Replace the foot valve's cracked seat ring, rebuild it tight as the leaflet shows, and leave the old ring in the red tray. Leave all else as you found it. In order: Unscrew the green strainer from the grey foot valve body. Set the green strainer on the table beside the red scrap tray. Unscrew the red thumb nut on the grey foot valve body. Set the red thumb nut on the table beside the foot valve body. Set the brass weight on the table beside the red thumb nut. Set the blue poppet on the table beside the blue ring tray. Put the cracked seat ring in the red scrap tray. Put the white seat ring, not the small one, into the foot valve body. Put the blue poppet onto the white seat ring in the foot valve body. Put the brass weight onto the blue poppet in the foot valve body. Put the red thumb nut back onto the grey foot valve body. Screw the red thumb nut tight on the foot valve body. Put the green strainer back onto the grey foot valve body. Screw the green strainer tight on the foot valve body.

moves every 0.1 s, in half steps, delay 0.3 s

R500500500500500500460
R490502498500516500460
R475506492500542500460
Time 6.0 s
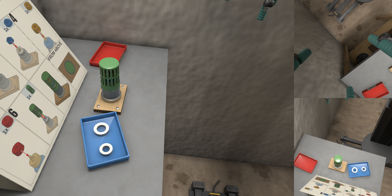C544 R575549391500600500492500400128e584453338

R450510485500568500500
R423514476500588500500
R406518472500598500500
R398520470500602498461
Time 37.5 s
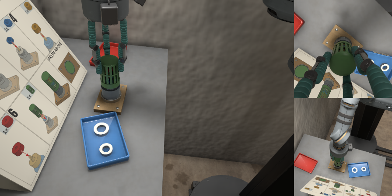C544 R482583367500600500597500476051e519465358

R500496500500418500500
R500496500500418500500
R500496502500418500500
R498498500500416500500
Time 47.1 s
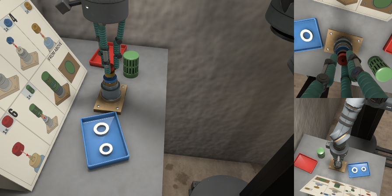C544 R482584367500600500410500543023e516465351

R500498500500390500500
R500498500500392500500
R500498500500392500500
R500498500500390500500
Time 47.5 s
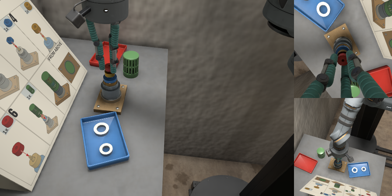C544 R482584367500600500407500463023e516465353

R500498500500392500500
R500498498500390500500
R500498498500390500500
R500498500500390500500
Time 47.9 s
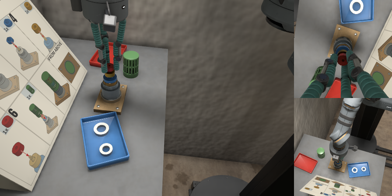C544 R482584367500600500463500407023e517465355

R500498500500390500500
R500498500500390500500
R500498500500392500500
R502498500500390500500
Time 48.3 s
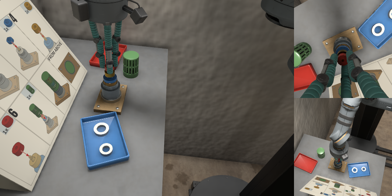C544 R482584367500600500543500410023e517465357

R502498500500390502500
R502498500500392500500
R500498500500392500500
R500498500500390500500
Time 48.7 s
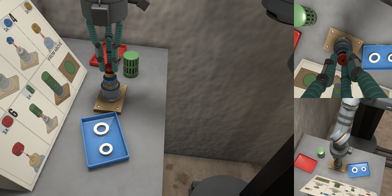C544 R482584367500600500595500470023e518465358

R500498500500390500500
R500498500500390500500
R500498500500398500500
R500498500500436500500
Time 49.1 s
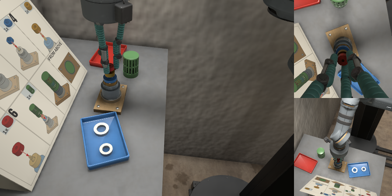C544 R482584367500600500588500548023e519466359

hold
hold
R500498500500500500500
R500498500500500500510
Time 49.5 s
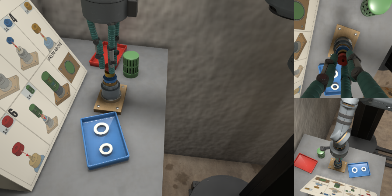C544 R482584367500600500555500584023e520466360

hold
hold
hold
R500502500500508500500
R500502500500546500500
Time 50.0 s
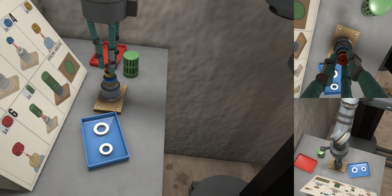C544 R482583367500600500555500584031e520466359

R500500500500586500500
R500500500500604500500
R500500500500608500500
R502500500500610500500
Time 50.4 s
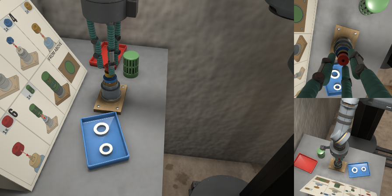C544 R482584367500600500573500569033e519466359

R502500500500610500500
R500500500500608500500
R498500500500610500500
R500500500500610500500
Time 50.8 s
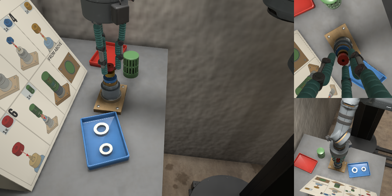C544 R482584367500600500600500495033e519465358

R500500500500610500500
R500498500500608500500
R500500500500608500500
R500500500500608500500
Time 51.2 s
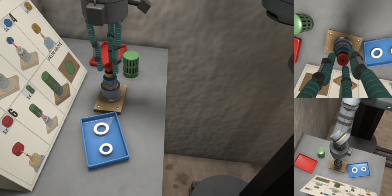C544 R482584367500600500564500423033e518465357

R500500500500608500500
R500500500500610500500
R502500499500610500500
R502500500500608500500
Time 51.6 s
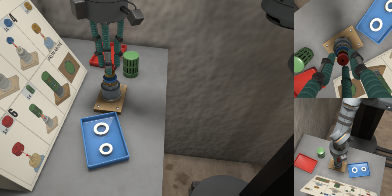C544 R482584367500600500489500401033e517465355

R500500500500608500500
R500500500500610500500
R500500500500610500500
R500500500502610500500
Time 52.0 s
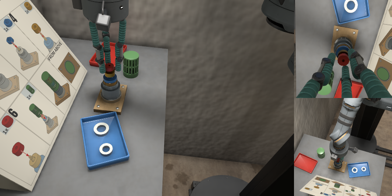C544 R482584367500600499420500441033e517465354

R500500500500610498500
R500500500500608498500
R500500500500608500500
R500500500502610500500
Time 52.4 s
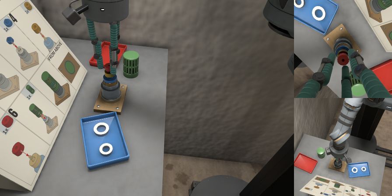C544 R482584367500600500402500519033e516465352

R500500500502610500500
R500500500500608500500
R500500500500608500500
R500500500500610500500
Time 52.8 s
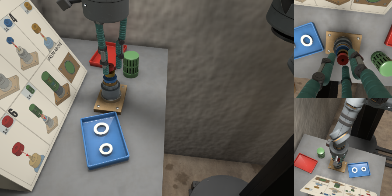C544 R482584367500600500447500585033e517466349

R500500500500600500500
R500500500500564500500
hold
hold
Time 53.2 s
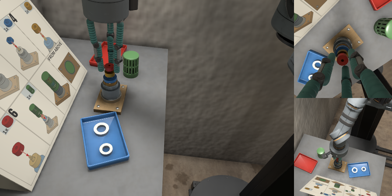C544 R482584367500600500525500597033e517467348

R500500500500500498480
hold
hold
hold
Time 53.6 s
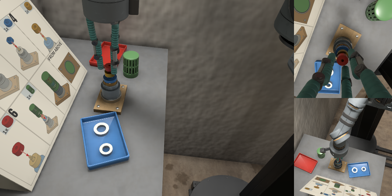C544 R482584367500600500543500591033e517467347

hold
hold
R502500500500492500500
R502500500500454500500
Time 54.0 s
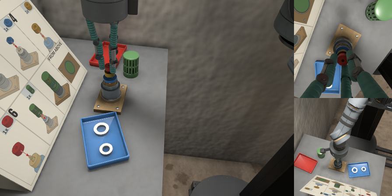C544 R482584367500600500543500590023e517467347

R500500500500412500500
R500498500500394500500
R500498500500392500500
R500498500500392500500
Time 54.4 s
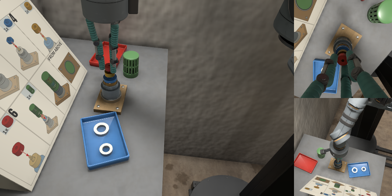C544 R482584367500600500520500598023e517467348

R500500500500390500500
R500498500500390500500
R500498500500392500500
R500498500498392500500
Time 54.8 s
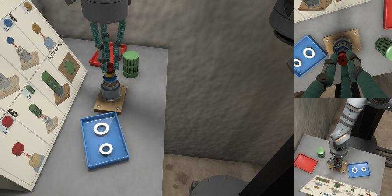C544 R482584367500600500443500582023e516466349

R500498500498390500500
R500498498500390500500
R500498498500390500500
R500498498500392500500
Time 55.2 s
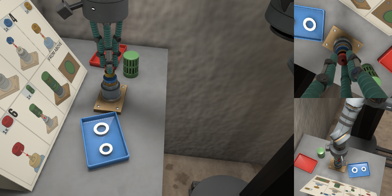C544 R482584367500600500401500515023e516465352

R500498498500390500500
R500498498500390500500
R500498500500390498500
R500498500500390498500
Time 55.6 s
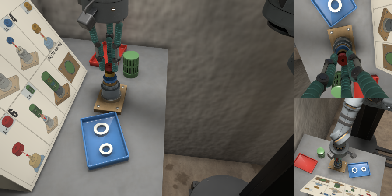C544 R482584367499600500422500438023e517464353

R502498500500392500500
R502498500500392500500
R502498500500392500500
R502498500500390500500
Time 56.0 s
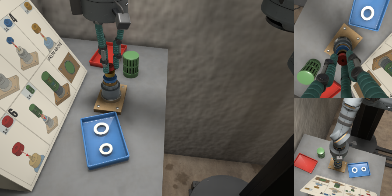C544 R482584367500600500493500400023e517464355

R500498500502390500500
R500498500502392500500
R500498500500390500500
R500498500500390500500
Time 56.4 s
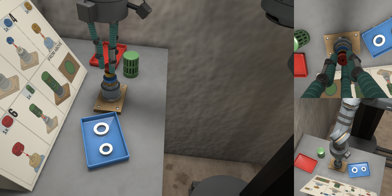C544 R482584367500600500568500426023e518465357

R500498500502390500500
R500498500502392500500
R500498500500392500500
R500498502500390500500
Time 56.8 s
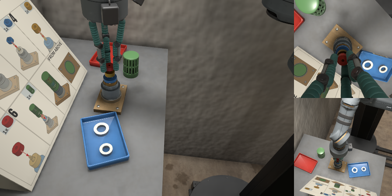C544 R482584367500600500600500500023e519465358

R500500500500398502500
R500500500500436502500
R500500500500476500500
R500500500500496500500
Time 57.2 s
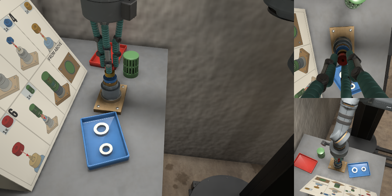C544 R482583367500600500569500572023e520466359

hold
R500500500500502500510
hold
hold
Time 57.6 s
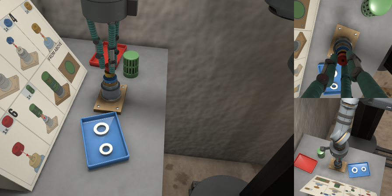C544 R482583367500600500554500584023e520466359

hold
R500500502500506500500
R500500502500544500500
R500500500500586500500
